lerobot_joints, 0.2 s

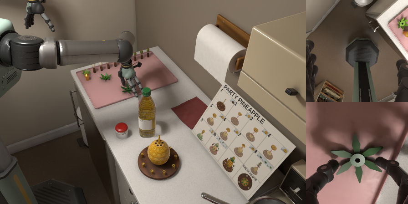R joints 72 49 -94 74 -69 -6 -129, 559 -383 32, 1 1 -100, -47 -88 -1, 59, tips 0 -39 145, 23 102 129, 0 38 147, -23 103 129. L joints 123 19 -124 92 -67 30 -110, 570 124 309, 0 0 -100, 0 -100 0, 126, tips 0 76 145, 23 -74 147, 0 -74 147, -23 -74 147. Torso joints 920. Base. Camera -616 -944 1113, 69 24 -68, 33 -94 0
{"right_j1.pos": 71.8, "right_j2.pos": 49.3, "right_j3.pos": -93.8, "right_j4.pos": 73.8, "right_j5.pos": -69.0, "right_j6.pos": -6.4, "right_j7.pos": -128.6, "right_grip.pos": 47, "right_thumb_x.pos": 0.0, "right_thumb_y.pos": -39.4, "right_thumb_z.pos": 145.0, "right_index_x.pos": 23.0, "right_index_y.pos": 102.5, "right_index_z.pos": 129.0, "right_middle_x.pos": 0.0, "right_middle_y.pos": 37.7, "right_middle_z.pos": 146.7, "right_ring_x.pos": -23.0, "right_ring_y.pos": 102.5, "right_ring_z.pos": 129.0, "left_j1.pos": 122.8, "left_j2.pos": 19.2, "left_j3.pos": -124.1, "left_j4.pos": 92.4, "left_j5.pos": -66.5, "left_j6.pos": 29.7, "left_j7.pos": -109.9, "left_grip.pos": 100, "left_thumb_x.pos": 0.0, "left_thumb_y.pos": 75.7, "left_thumb_z.pos": 144.9, "left_index_x.pos": 23.0, "left_index_y.pos": -74.1, "left_index_z.pos": 146.5, "left_middle_x.pos": 0.0, "left_middle_y.pos": -74.1, "left_middle_z.pos": 146.5, "left_ring_x.pos": -23.0, "left_ring_y.pos": -74.1, "left_ring_z.pos": 146.5, "t1.pos": 920.3, "forward.pos": 0.0, "left.pos": 0.0, "turn_left.pos": 0.0}

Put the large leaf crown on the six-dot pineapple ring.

{"right_j1.pos": 70.9, "right_j2.pos": 48.8, "right_j3.pos": -94.1, "right_j4.pos": 72.7, "right_j5.pos": -67.7, "right_j6.pos": -6.6, "right_j7.pos": -129.2, "right_grip.pos": 47, "right_thumb_x.pos": 0.0, "right_thumb_y.pos": -39.8, "right_thumb_z.pos": 145.1, "right_index_x.pos": 23.0, "right_index_y.pos": 102.7, "right_index_z.pos": 128.7, "right_middle_x.pos": 0.0, "right_middle_y.pos": 37.7, "right_middle_z.pos": 146.7, "right_ring_x.pos": -23.0, "right_ring_y.pos": 102.6, "right_ring_z.pos": 129.8, "left_j1.pos": 122.8, "left_j2.pos": 19.3, "left_j3.pos": -124.1, "left_j4.pos": 92.5, "left_j5.pos": -66.5, "left_j6.pos": 29.7, "left_j7.pos": -109.9, "left_grip.pos": 100, "left_thumb_x.pos": 0.0, "left_thumb_y.pos": 75.8, "left_thumb_z.pos": 144.9, "left_index_x.pos": 23.0, "left_index_y.pos": -74.1, "left_index_z.pos": 146.5, "left_middle_x.pos": 0.0, "left_middle_y.pos": -74.1, "left_middle_z.pos": 146.5, "left_ring_x.pos": -23.0, "left_ring_y.pos": -74.1, "left_ring_z.pos": 146.5, "t1.pos": 920.4, "forward.pos": -0.1, "left.pos": -0.1, "turn_left.pos": 0.0}
